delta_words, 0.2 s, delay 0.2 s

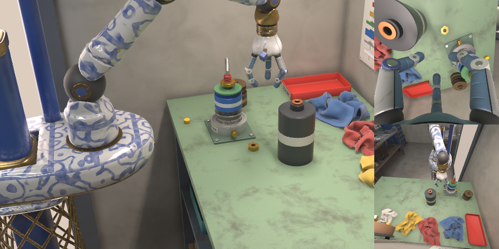R 193 697 1475, 0 100 1, -73 0 69, 54, tips 0 -36 147, 30 17 146, -30 18 146. Base. Camera 926, -3 49 87, 100 7 0

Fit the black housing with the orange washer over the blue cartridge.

R right 64 down 3 near 63 tipaway 0 open 2t500499500i501501500m499501500 B500500500
